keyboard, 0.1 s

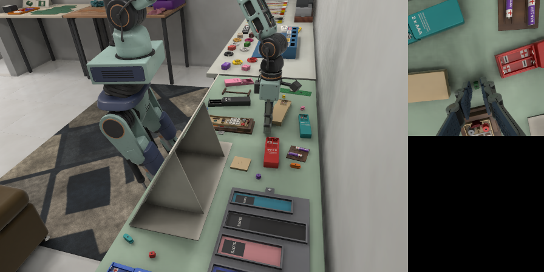R 190 560 868, 0 100 0, -28 0 -96, 19. Base. Camera 588, -3 56 83, 100 6 0

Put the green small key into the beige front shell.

> x12
